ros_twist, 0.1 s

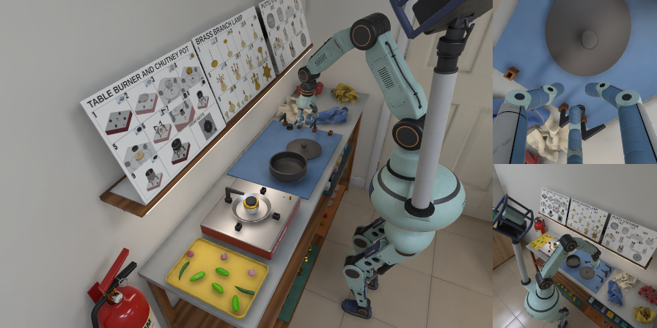R 453 -199 956, 5 -4 -100, 97 23 4, 34, tips 0 -25 147, 21 12 147, -22 13 147. Base. Camera 28 1108 1791, 40 -67 -62, -88 -46 -7

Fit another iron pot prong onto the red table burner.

twist: {linear: {x: -0.032, y: -0.239, z: -0.017}, angular: {x: 0.00, y: 0.02, z: -0.54}}
gripper: {position: 0.035}
thumb: {thumb_x: 0.000, thumb_y: 0.000, thumb_z: 0.000}
index: {index_x: 0.000, index_y: 0.000, index_z: 0.000}
middle: {middle_x: 0.000, middle_y: 0.000, middle_z: 0.000}
cmd_vel: {linear: {x: 0.000, y: 0.000}, angular: {z: 0.00}}
